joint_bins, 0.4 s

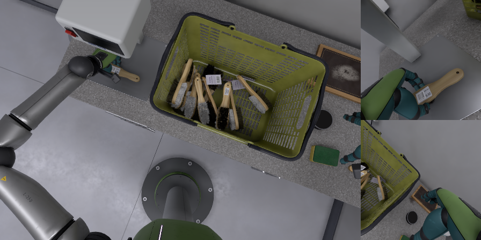R joints 78 79 -39 118 82 -97 37, 440 -387 326, -1 0 -100, 100 -6 -1, 96, tips 15 -12 123, 21 106 124, 4 106 125, -13 107 122, -28 104 102. L joints 95 56 -113 85 85 -44 20, 620 345 37, -13 3 -99, -97 22 14, 33, tips 15 -23 124, 23 -70 125, 6 -71 125, -10 -42 56, -22 -42 51. Camera 359 52 945, 11 0 -99, 14 -99 1

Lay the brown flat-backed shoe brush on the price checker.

128 128 128 128 128 128 128 255 128 128 128 128 128 128 128 128 128 128 128 128 128 128 128 128 128 128 128 128 128 128 94 127 145 132 129 118 130 128 120 130 128 128 128 128 128 128
